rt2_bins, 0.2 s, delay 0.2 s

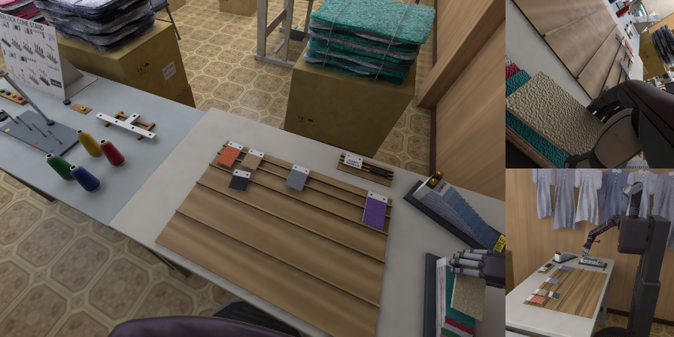R 353 -436 872, 22 -4 -98, 18 98 0, 54, tips 13 7 105, 18 75 107, 3 74 105, -11 74 102, -23 73 92. Base. Head 15 54. Camera 121 15 1437, 56 16 -81, 26 -96 0

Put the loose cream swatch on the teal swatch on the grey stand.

0 128 129 130 131 144 128 130 128 128 128 128 128 128 128 128 128 128 128 128 128 128 128 128 128 128 128 128
